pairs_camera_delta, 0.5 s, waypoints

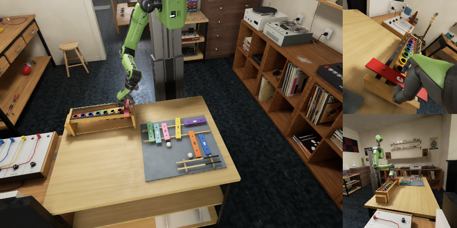R -286 -47 1330, 14 75 64, -98 21 -3, 25, tips 16 19 106, 16 75 108, 6 44 70, -10 40 62. Base. Camera 981, -3 -74 -68

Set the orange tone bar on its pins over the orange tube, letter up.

position x=-1 y=-27 z=-26 rotation rx=-0.3 ry=-0.8 rz=+2.0 grip=+1 thumb thumb_x=+0 thumb_y=+0 thumb_z=+0 index index_x=+0 index_y=+0 index_z=+0 middle middle_x=+0 middle_y=+0 middle_z=+4 ring ring_x=+0 ring_y=+1 ring_z=+4 | base forward=+0 left=+0 turn_left=+0.0
